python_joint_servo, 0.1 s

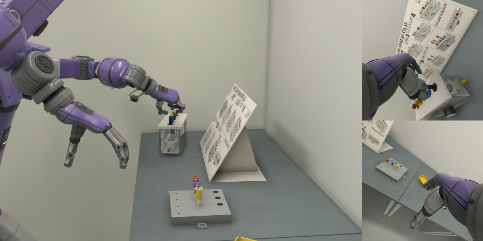R joints 37 147 -29 143 71 -12 68, 361 -322 241, 0 0 -100, 100 0 0, 96, tips 15 -12 123, 21 106 124, 4 106 125, -13 107 122. L joints 99 71 -78 117 33 -70 34, 550 355 172, 20 50 -84, -97 21 -10, 18, tips 17 -24 107, 17 -70 108, 6 -44 76, -10 -40 66. Torso joints 418. Base. Camera 504 -1114 537, 5 96 -26, 100 -6 -2
right.servo_j([0.641, 2.567, -0.509, 2.503, 1.237, -0.209, 1.185])
right.gripper.move(0.096)
right.move_thumb(0.015, -0.012, 0.123)
right.move_index(0.021, 0.106, 0.124)
right.move_middle(0.004, 0.106, 0.125)
right.move_ring(-0.013, 0.107, 0.122)
left.servo_j([1.733, 1.242, -1.363, 2.050, 0.569, -1.220, 0.598])
left.gripper.move(0.018)
left.move_thumb(0.017, -0.024, 0.107)
left.move_index(0.017, -0.070, 0.108)
left.move_middle(0.006, -0.044, 0.076)
left.move_ring(-0.010, -0.040, 0.066)
torso.move(0.418)
base.move(0.000, 0.000, 0.000)

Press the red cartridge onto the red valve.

right.servo_j([0.641, 2.568, -0.509, 2.503, 1.238, -0.209, 1.184])
left.servo_j([1.759, 1.126, -1.388, 2.072, 0.539, -1.311, 0.651])
left.gripper.move(0.019)
left.move_thumb(0.017, -0.023, 0.107)
left.move_index(0.016, -0.070, 0.108)
left.move_middle(0.006, -0.044, 0.075)
